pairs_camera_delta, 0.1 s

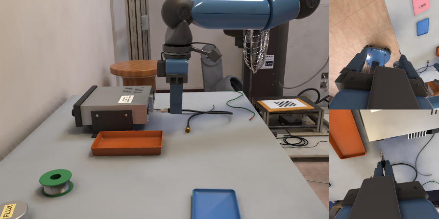R 28 -5 781, -1 95 33, 3 -33 95, 10. L 305 -90 343, 3 94 33, -81 -16 56, 94. Camera 311, -3 -94 -33

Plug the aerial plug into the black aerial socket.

R: position x=-10 y=+0 z=+3 rotation rx=+0.1 ry=-0.2 rz=+0.1 grip=-10 | L: position x=+0 y=+0 z=+0
